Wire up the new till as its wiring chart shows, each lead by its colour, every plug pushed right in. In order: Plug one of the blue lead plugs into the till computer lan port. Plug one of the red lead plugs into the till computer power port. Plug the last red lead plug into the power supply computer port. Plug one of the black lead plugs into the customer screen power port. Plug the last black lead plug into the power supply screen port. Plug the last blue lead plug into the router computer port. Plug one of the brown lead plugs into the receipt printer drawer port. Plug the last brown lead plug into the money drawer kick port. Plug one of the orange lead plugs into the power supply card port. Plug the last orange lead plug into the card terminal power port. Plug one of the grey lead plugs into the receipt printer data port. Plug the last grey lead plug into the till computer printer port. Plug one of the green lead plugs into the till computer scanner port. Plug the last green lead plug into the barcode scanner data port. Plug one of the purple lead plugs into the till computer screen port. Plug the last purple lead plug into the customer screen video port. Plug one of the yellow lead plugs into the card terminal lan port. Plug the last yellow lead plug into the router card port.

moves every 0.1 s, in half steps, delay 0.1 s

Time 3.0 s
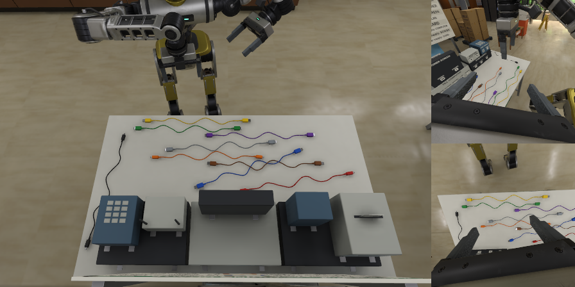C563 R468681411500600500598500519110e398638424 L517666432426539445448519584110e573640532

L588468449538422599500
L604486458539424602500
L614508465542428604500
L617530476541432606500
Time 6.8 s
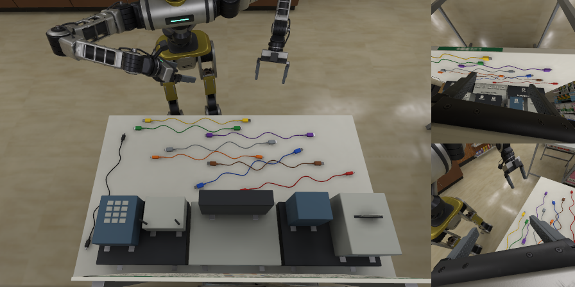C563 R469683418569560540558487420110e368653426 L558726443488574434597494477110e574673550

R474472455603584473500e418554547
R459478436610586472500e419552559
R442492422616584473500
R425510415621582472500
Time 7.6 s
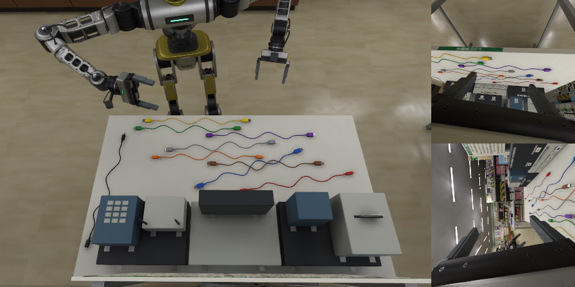C563 R441686390593504464494600494110e337674453 L558726443488574434597494477110e574672550

R384602479606568466500
R390608503599564467500
R400608522592562467500
R414600538584556470500
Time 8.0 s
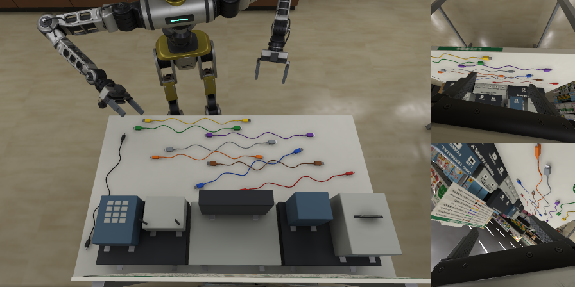C563 R416709387569526432534572561110e330678473 L558726443488574434597494477110e574672550

R429588548573550473500
R442578553561544478500e500506556
R457564552551536482500e501506546
R469548545540528485500e501502537
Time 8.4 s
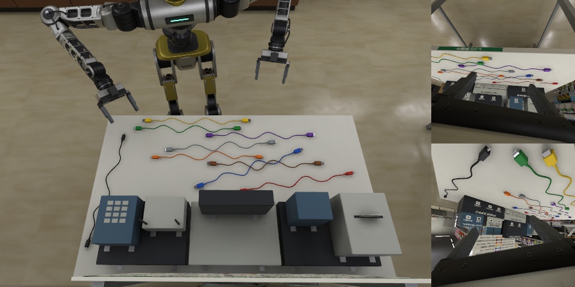C563 R402727398550550430568526568110e328679487 L558726443489574434597494477110e574672550

R479534534530520491500e500500525
R489520521518512496500
R495508509
R499502502503502499500
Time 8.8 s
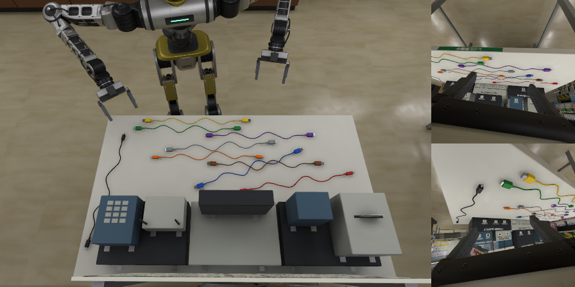C563 R398733404545560434578509562110e329680493 L558726443489574434597494477110e574673550

hold
hold
B500500501
B500500508
B500500520
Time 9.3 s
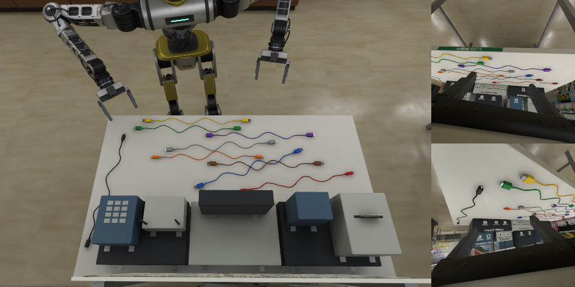C563 R398734404545561434579508561110e329680493 L558726443489574434597494477110e574673550

B500500533
B500500544
L501500503 B500500554
R503500499500498500500 B500500562
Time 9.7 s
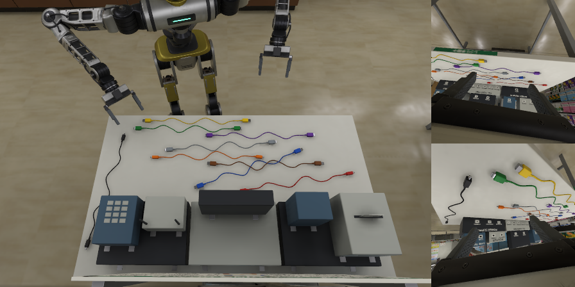C563 R408734400551561439573508568110e331680482 L564726453495574433599494486110e570673560

B500500569
B500500573
B500500576
B500500577
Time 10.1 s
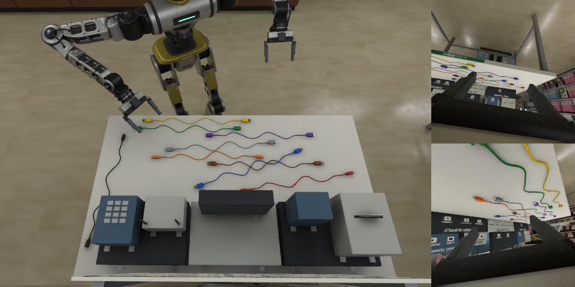C563 R431734392562561451557508582110e339679457 L573726476508574433600494506110e557673583

B500500575
B500500571
B500500565
B500500557
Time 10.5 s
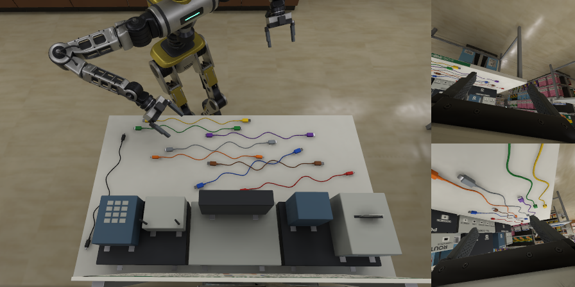C563 R459734390572561466537508593110e354679432 L578726504523574437596494528110e538673604

B500500547
R498500499 B500500537
B500500526
R498500499 L501500498 B500500513
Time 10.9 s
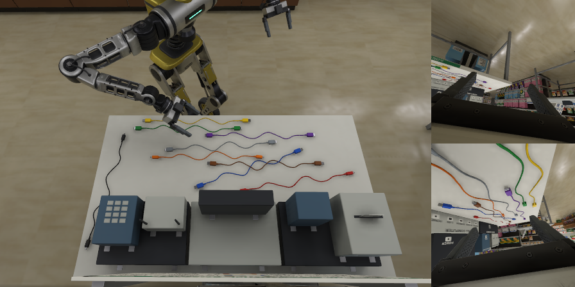C563 R477734392576561477522508597110e367679418 L578726522532574441590494542110e523673616

R498500499 L499500497 B504500503
L499500497 B513500499
B525500499
R501502498500502500500 B538500500
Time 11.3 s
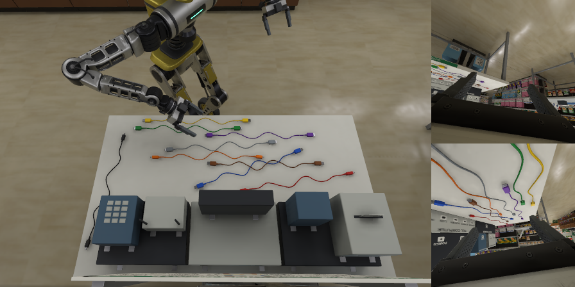C563 R480733391577561479520508598110e371679415 L579725523534574442589494544110e523673616

B548500500
R503502499500500500500 B556500500
B561500500
B564500500
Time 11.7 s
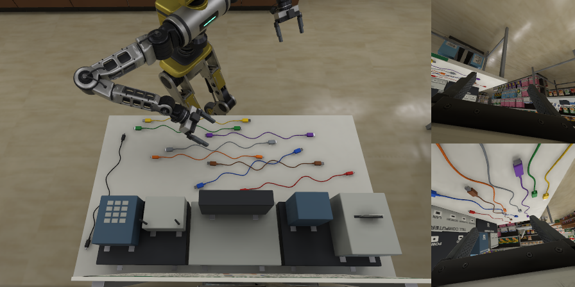C563 R495734378577560478521508597110e386679403 L594726511534574442589494544110e538673603

B563500500
B560500500
B555500500
B547500500
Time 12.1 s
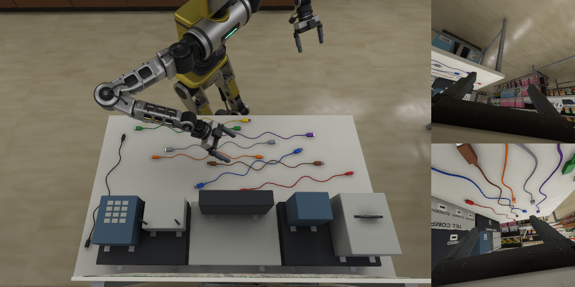C563 R517734361577561478521508597110e407679385 L616726493534574442589494544110e560673586

B537500500
B525500500
B513500500
B503500497
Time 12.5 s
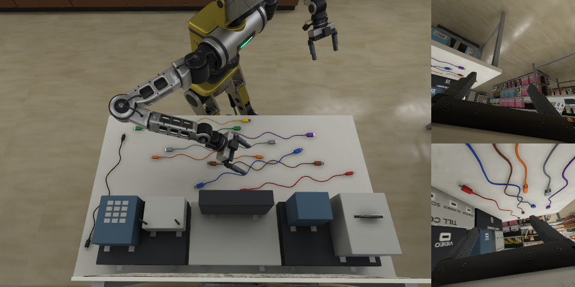C563 R530734351576561478521508597110e420679375 L628726483533574442589494544110e573673575

B499500489
B499500479
R498500499 L501500498 B500500468
B501500459
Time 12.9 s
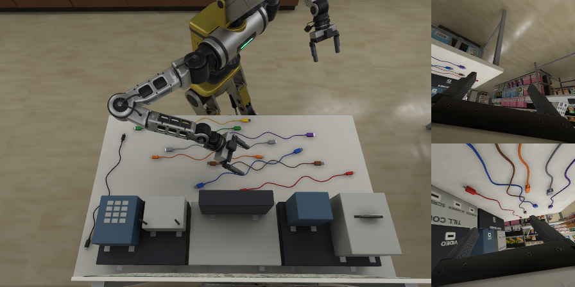C563 R528734349576561477523508597110e418679377 L629726480532574441590494542110e577673572

B501500450
L501500498 B500500442
R498500499 B500500434
B500500429
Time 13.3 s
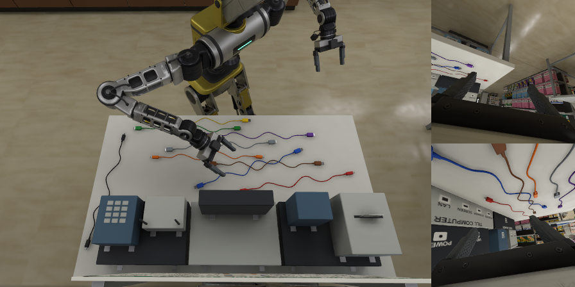C563 R512734347572561467536508593110e405679391 L630726463524574437595494530110e592673561

B500500425
B500500422
B500500420
L498500499 B500500421
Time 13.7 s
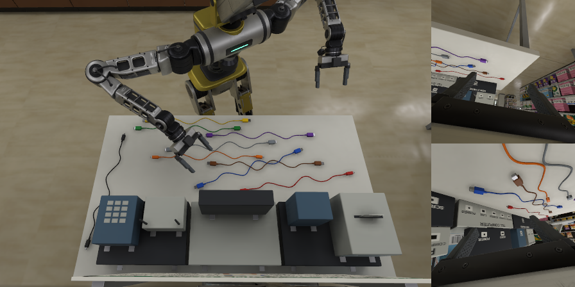C563 R485734349563561452555508583110e390679416 L626726436510574433599494508110e610673539

B500500422
L500500500 B500500425
B500500429
B500500435
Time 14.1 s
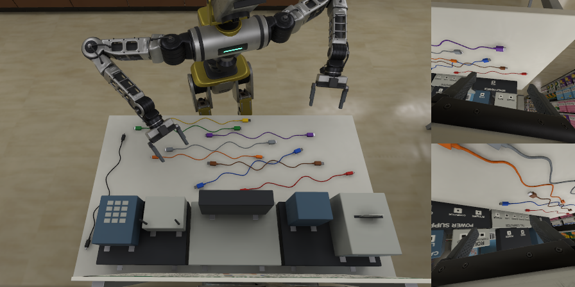C563 R454734359548560437575508565110e381679445 L613726405492574433598494482110e624673513

B500500442
B500500450
B500500459
L501500503 B500500468
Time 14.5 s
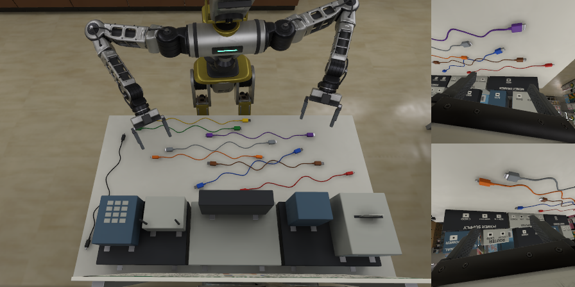C563 R436734370536560429586508551110e379679468 L600726387480574436593494465110e630673491

R503500499 B500500478
L502500501 B500500489
L502500501
hold
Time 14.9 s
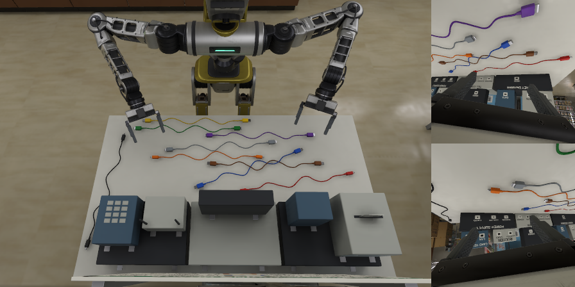C563 R429734376531560427589508545110e380679477 L594726381476574437591494458110e631673483

hold
hold
R509508478503512499494
R520514454506526501482
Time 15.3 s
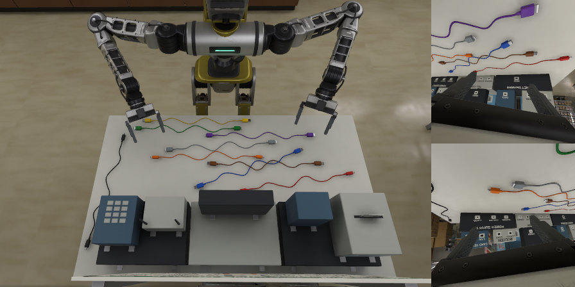C563 R429734376531561427589508545110e380679477 L594726382476574437591494458110e631673483

R525516436508534502500
R526516430506540501500
R530516426506544501487e514476329 Le502500501
R540516424508550498500e540498322 Le500502500
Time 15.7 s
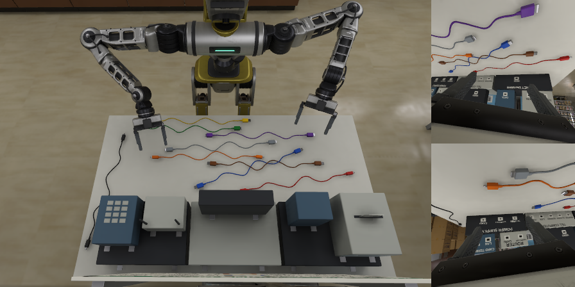C563 R434737363513565425597508523092e377679451 L594726382476574437591494458110e631673483

R555520427509554496487e565526326
R572514436509558496500e589548337
R591514456511562492487e617552347
R607510473511564492500
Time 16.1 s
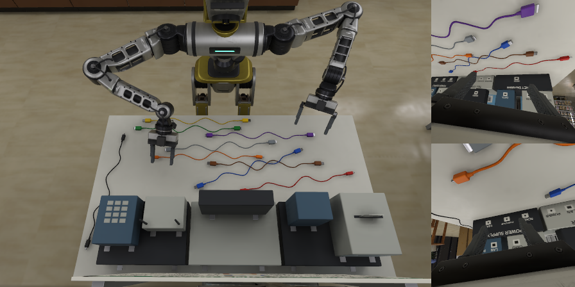C563 R445741347485569429599505484066e390683414 L594726381476574437591494458110e631673483

R618504483510564494487
R619500481509564491500
R611500470507562490500
R595508462506560489493e649514462
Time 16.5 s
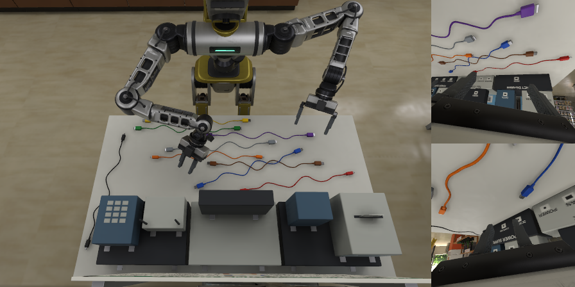C563 R469742342459576449580503440040e423692389 L594726381476574437591494458110e631672483

R573524460503558490500
R545536467502550492500
R513546484502536492500
R495540493498522495500
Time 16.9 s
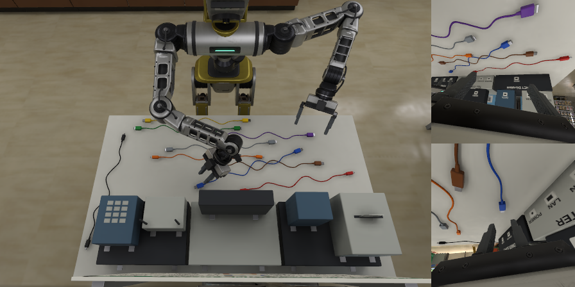C563 R486747335447581473547502412033e451696384 L594726381476574437591494458110e631672483

R491522495
R497506496498502499500
hold
hold
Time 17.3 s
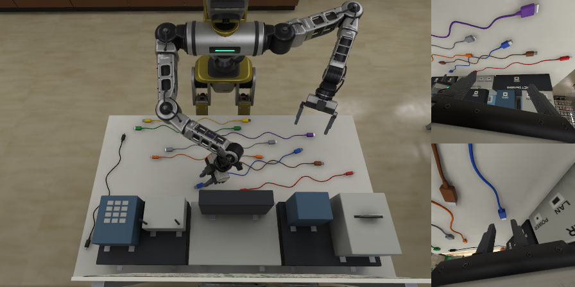C563 R485752334447582479537500407033e454699385 L594726381476574437591494458110e631672483

R488522496
R481542492500498500500
R483548493
R489540494
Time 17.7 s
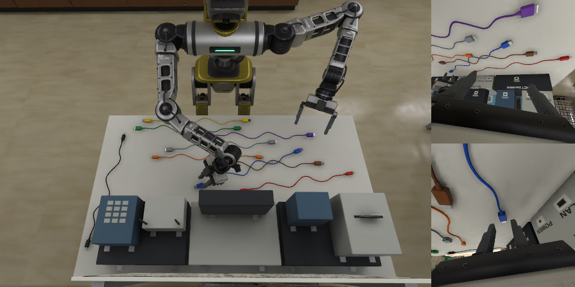C563 R483755333447582479538500407033e453701386 L594726382476574437591494458110e631672483

R496524498
hold
R500500500
R500500500500500500467
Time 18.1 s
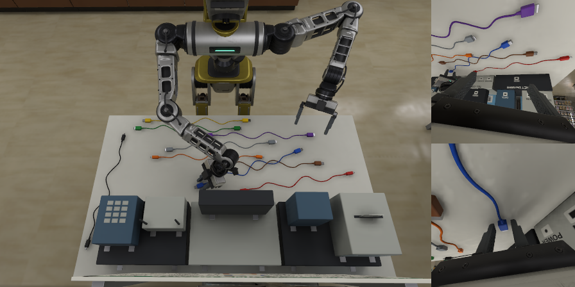C563 R481762332447582478538500408033e454703386 L594726381476574437591494458110e631672483

hold
hold
hold
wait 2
R503478499500492500500
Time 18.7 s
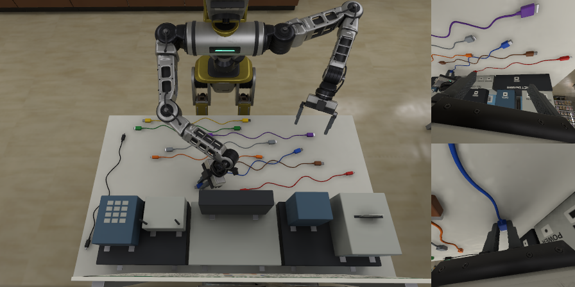C563 R481762332447582478538500408017e454703386 L594726381476574437591494458110e631672483

R504458497500480500500e471474491
R506448497498462499500
R511452497500446500500
R516454495500436500500
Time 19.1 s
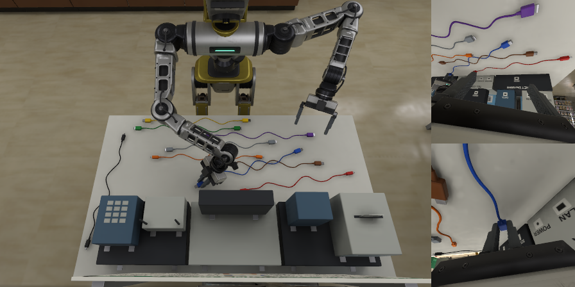C563 R483755332451582470552499415017e448699385 L594726381476574437591494458110e631673483

R522460496500432500500
R535478503500432500500e456476502
R548494507500432500500e467482503
R555506511500432500500e476490503
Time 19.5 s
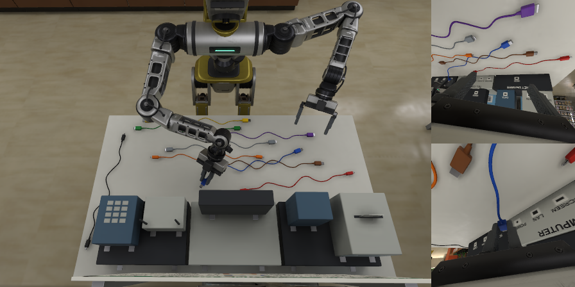C563 R488747332472582450587499450017e436694385 L594726381476574437591494458110e631672483

R554514506500434500500
R541530474500450500500
R526544443500470500500
R511542440500486500500
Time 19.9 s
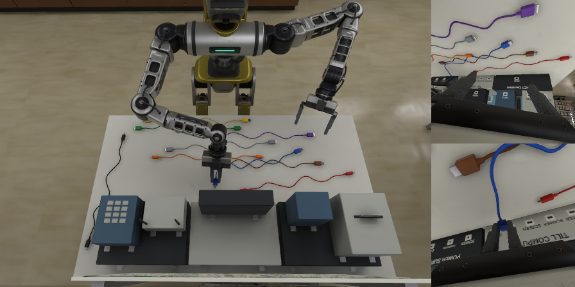C563 R498750331497582442600500494017e433694386 L594726382476574437591494458110e631673483

R500530453
R498516474
R498506490
hold
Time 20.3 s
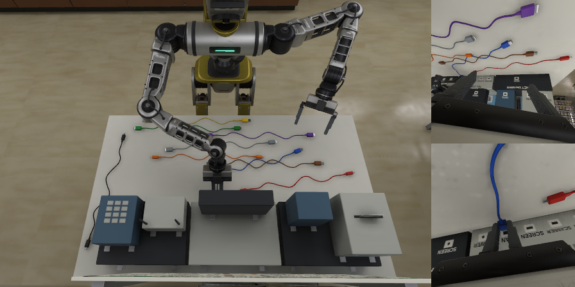C563 R500757321500582442600500501017e437697386 L594726381476574437591494458110e631673483

hold
hold
R500500496
R500498491
R499498488
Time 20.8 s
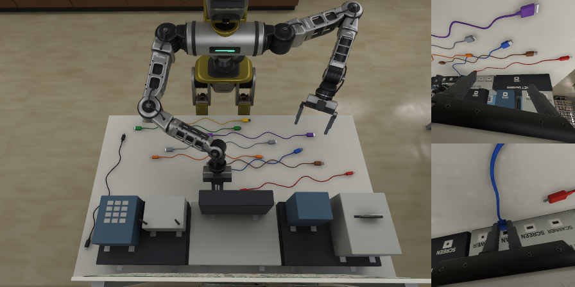C563 R500757320500582442600500500017e437697386 L594726381476574437591494458110e631673483

R499498488
R499498488
R501498489
R501500489
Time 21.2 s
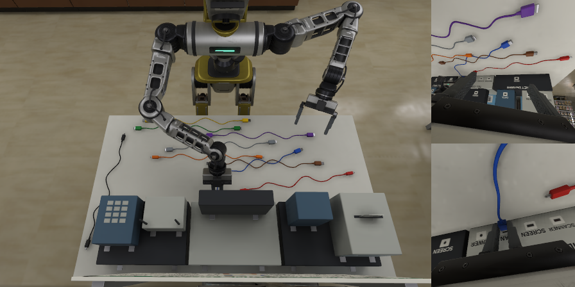C563 R500757318500582442600500500017e439697385 L594726381476574437591494458110e631673483

R499500488
R499500488
R500500487
R499500484
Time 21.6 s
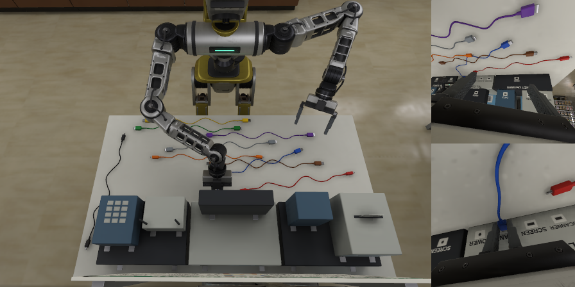C563 R500757316500582443600500500017e440697385 L594726382476574437591494458110e631673483

R499500484497500501500
R500500482
R500500479
R500500479
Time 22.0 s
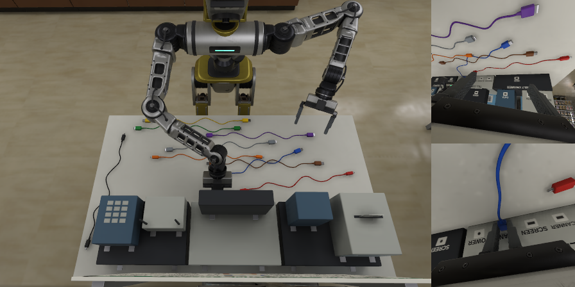C563 R500757314499582443600500500017e441697385 L594726382476574437591494458110e631673483

R500500487496500498500
hold
hold
R499500493 L487504477502508501494
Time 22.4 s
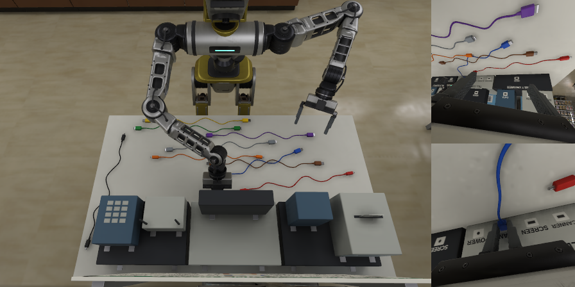C563 R500757314500582443600500500017e442697385 L594726382476574437591494458110e631673483

R501500498496500498516e496494498 L471510453503516499481
L455514426503524499500
R500498504 L440516412504532500486
R500482518 L424520408505538498500
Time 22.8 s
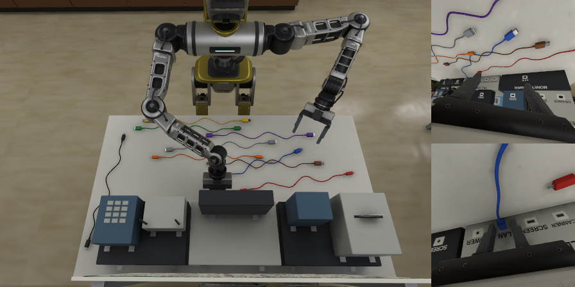C563 R500757314500581441600499500033e441696385 L587728370467575443584495446078e635675469

R499462536 L414522411505540498487
R497442562499496502500 L402524421505538498500
R489432580499492502500 L394528430504538497486e464518363
R456442583502490501500 L391528436504538497500e448520368
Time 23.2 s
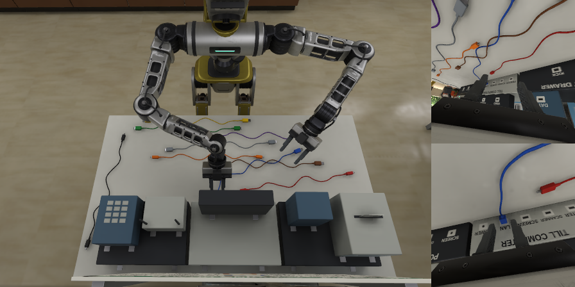C563 R500747324501581441600500502033e435693385 L567733351453578458564498423051e635681437

R420456578502490501500 L393528437504538497486e438520379
R398466568502490501500 L394530435505538496500
R387470560502488501500e379472570 L401528430503538495492
R382472551500488500500e385470584 L415540434502538496500
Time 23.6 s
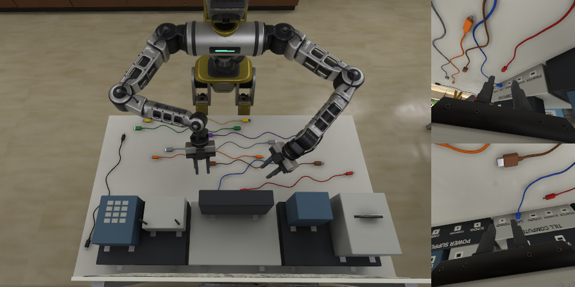C563 R482737340506581441599500510033e414687392 L544739337445580476539499408028e621685410

R381472545500490500500e390476600 L431552447502536496500
R380474543502490501500e402476611 L456556472502526496500
R380472543502488501500 L480548491499516497500
R382472548502488501500 L496530500498508499500
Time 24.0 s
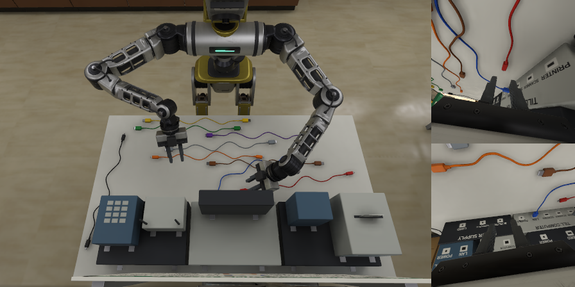C563 R456731349511581442598500518033e390681413 L531750328443582491517501401028e601692393

R384472552500488500500
R390474562500490500500
R398476573500490500500
R409478578500490500500
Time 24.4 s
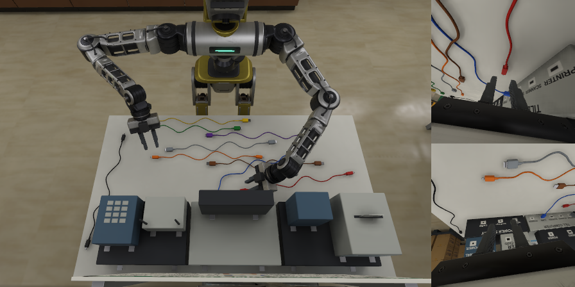C563 R432725362516581443596500526033e378678444 L531752328443582492514500401028e599694393

R419482575500490500500
R439486560502492501500
R460492542502494501500e512502563
R480496521e506506531
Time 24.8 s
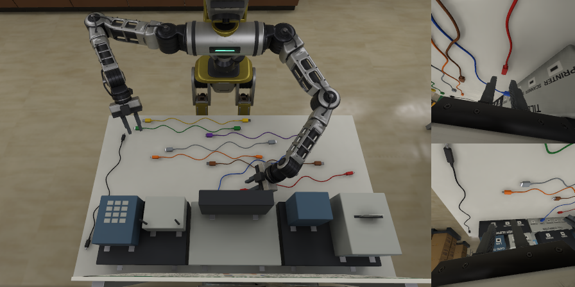C563 R417722377519581444595500533033e378676473 L531752328443582492514500401028e599694393

hold
hold
hold
hold
